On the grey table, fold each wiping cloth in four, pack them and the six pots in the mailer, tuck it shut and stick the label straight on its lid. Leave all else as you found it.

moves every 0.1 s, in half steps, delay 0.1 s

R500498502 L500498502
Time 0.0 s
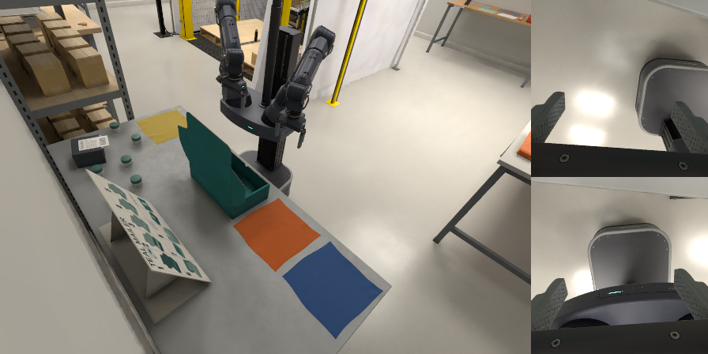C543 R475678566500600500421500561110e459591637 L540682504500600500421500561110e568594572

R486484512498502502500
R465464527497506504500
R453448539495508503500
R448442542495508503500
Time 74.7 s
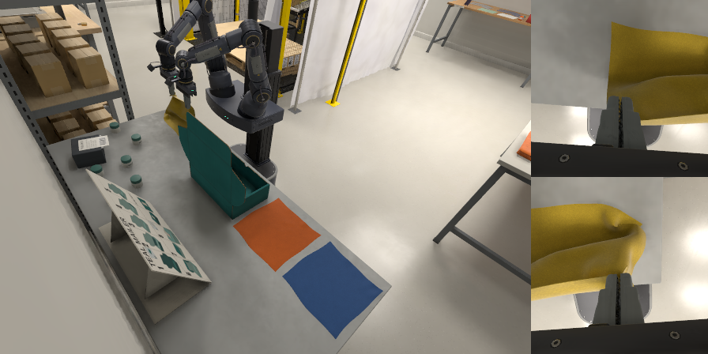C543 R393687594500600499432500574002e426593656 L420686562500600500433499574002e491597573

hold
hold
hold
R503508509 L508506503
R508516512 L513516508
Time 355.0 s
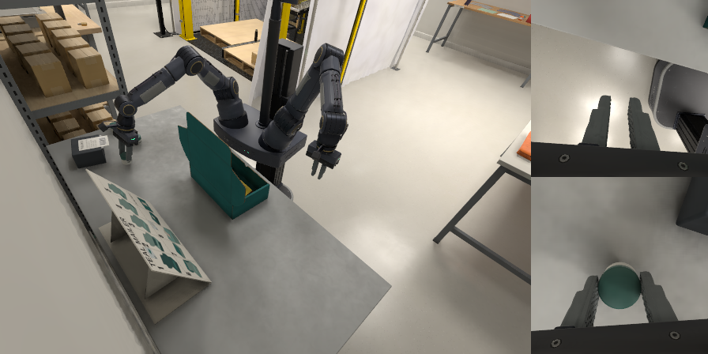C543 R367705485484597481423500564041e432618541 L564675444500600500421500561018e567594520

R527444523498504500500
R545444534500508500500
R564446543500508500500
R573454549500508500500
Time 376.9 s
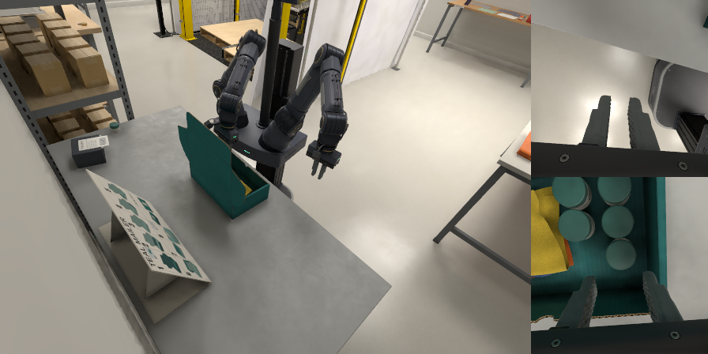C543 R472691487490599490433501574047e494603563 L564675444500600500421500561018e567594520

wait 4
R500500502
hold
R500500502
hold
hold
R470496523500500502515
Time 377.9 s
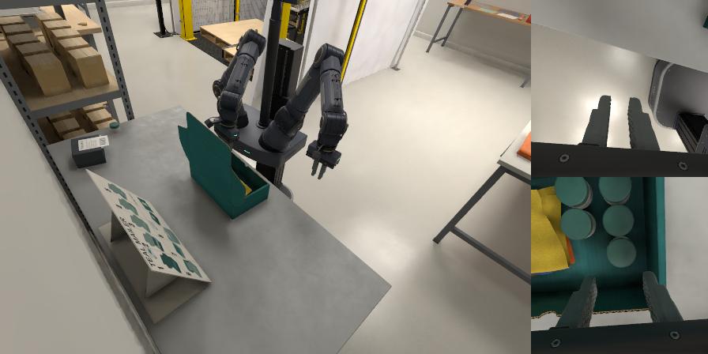C543 R472691487490599490433500574047e494603563 L564675444500600500421500561018e567594520

R440492543
R425488550498500502500
R422490552497500504500
R423492550e469478529
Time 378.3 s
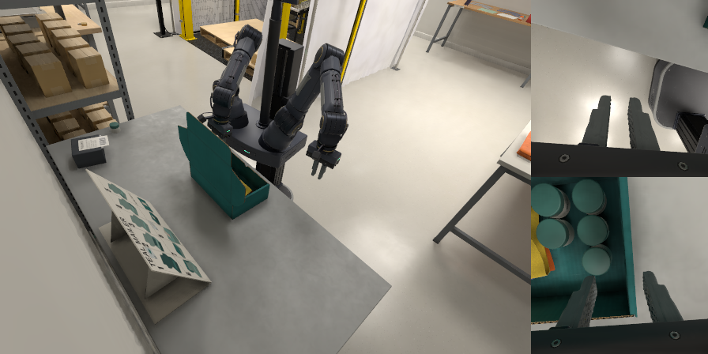C543 R462690494489599490433500574053e489599568 L564675444500600500421500561018e567594520

R425492548498500502500e469482527
R425494546498500502500
R425494546497502504500
R421496546499504504500
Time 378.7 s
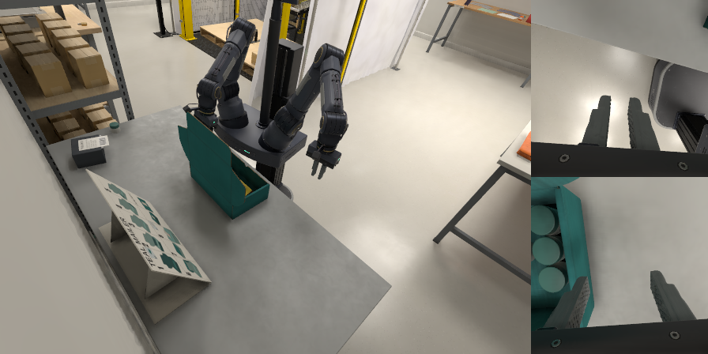C543 R446689503488598488433501574062e482595574 L564676444500600500421500561018e567594520

R421496546499504504500
R419496545497504504500
R420496543
R420496543497504504500
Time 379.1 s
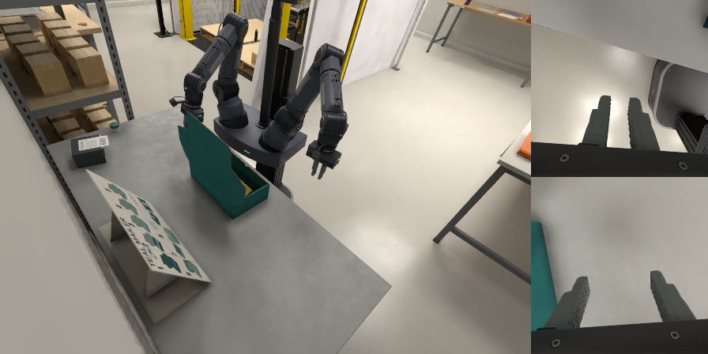C543 R430688512485598487435500576062e473592579 L564676444500600500421500561018e567594520

R418496543e466496510
R420498541499504504500
R418498539497504504500
R419498537497504504500
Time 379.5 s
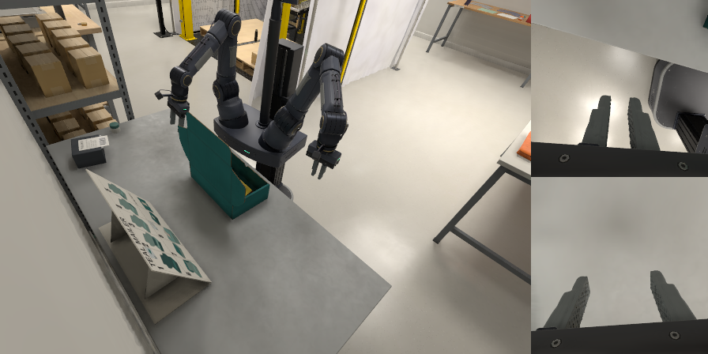C543 R413688521483598486437500577062e465591581 L564675444500600500421500561018e567594520

R417498537
R419498535500504502500
R419500533500506502500
R418500531
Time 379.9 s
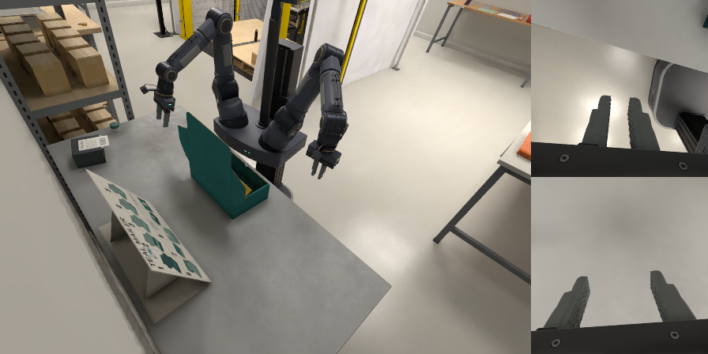C543 R395687528481597485439500579062e456591582 L564675444500600500421500561018e567594520

R416500528500504500500
R416502526500506500500
R414502526e456516470
R413502524498504502500
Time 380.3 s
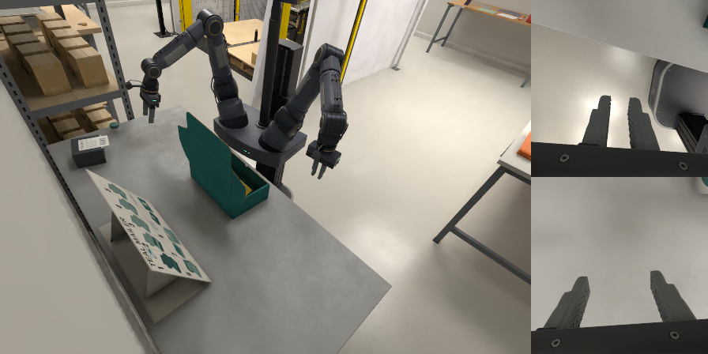C543 R378688533481597486442500581062e446593579 L564675444500600500421500561018e567594520

R421504521498504502500
R449502516500504500500
hold
R500498500
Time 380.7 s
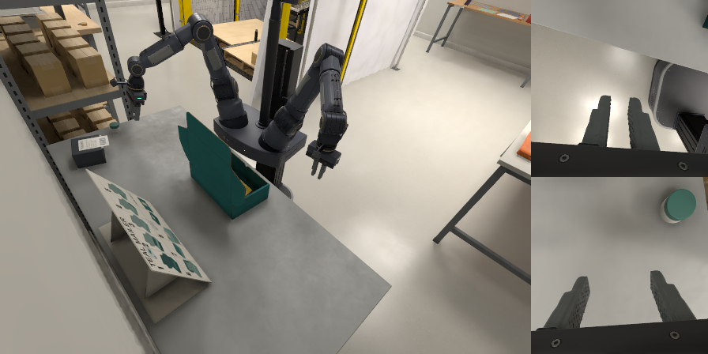C543 R362689537480597487444500583062e437596574 L564675444500600500421500561018e567594520

hold
R495500503
R465506514500496500500
R433512525500494498500
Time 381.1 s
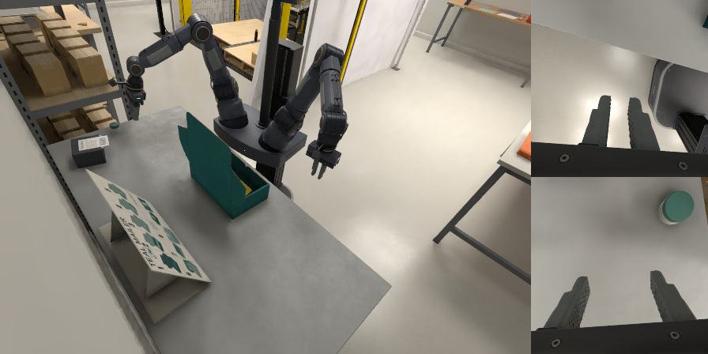C543 R361689537480597487444500583062e437597573 L564675444500600500421500561018e567594520

R418518531503492496500
R422522529503492496500
R433524523
R440526520500502500500
